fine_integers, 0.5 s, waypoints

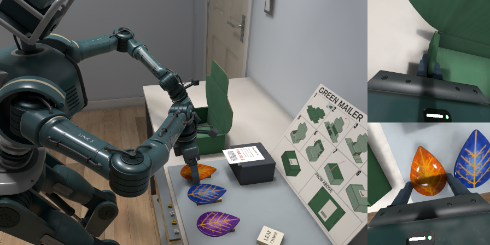R 475 -186 817, 17 0 -99, -2 -100 0, 87. L 575 158 809, 55 -1 -84, -1 -100 1, 9. Base. Camera 267 -1030 1479, 18 85 -49, 98 -21 0
47533,-18557,81691,31284,-293,2690,8682,57525,15805,80853,30044,-103,8930,903,0,0,0

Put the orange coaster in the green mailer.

46174,-16567,88336,31284,-286,2709,8089,57522,15720,80594,30017,-91,8926,0,-6,25,0
